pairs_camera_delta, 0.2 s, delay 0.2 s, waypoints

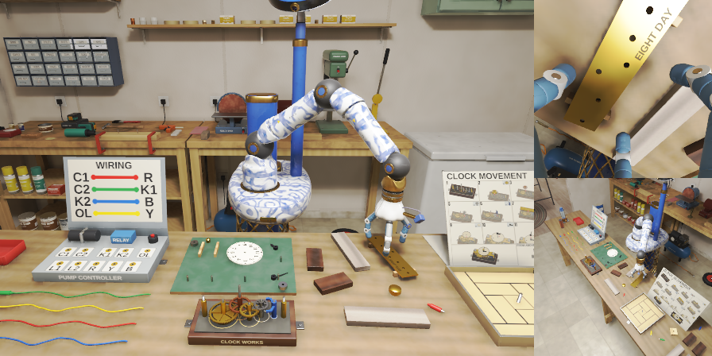R 374 200 1062, 1 93 37, -97 9 -21, 99, tips 0 -58 147, 50 29 147, -50 29 147. Base. Camera 651, 0 -93 -38

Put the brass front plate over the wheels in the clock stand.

position x=+7 y=+25 z=+4 rotation rx=-0.3 ry=+0.1 rz=-0.1 grip=+1 thumb thumb_x=+0 thumb_y=+0 thumb_z=+0 index index_x=+0 index_y=+0 index_z=+0 middle middle_x=+0 middle_y=+0 middle_z=+0 | base forward=+0 left=+1 turn_left=+0.0
